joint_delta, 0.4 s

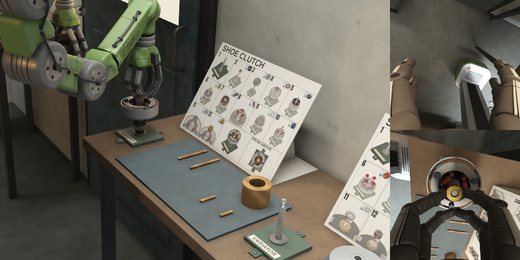R joints -28 13 36 70 105 164 121, 503 27 150, 2 0 -100, 98 21 2, 21, tips 18 -19 146, 18 19 146, -18 6 142, -18 -6 142. L joints 33 -10 75 49 63 -152 139, 441 439 168, 0 0 -100, 34 -94 0, 126, tips 18 74 147, 18 -74 147, -18 -74 147, -18 74 147. Torso joints 796. Base. Camera -272 -1279 762, 54 72 -43, 82 -57 5

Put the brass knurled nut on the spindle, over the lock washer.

R496481534476503489664504t500498500i500501500m500501500r500499500 L500501499499500500500500
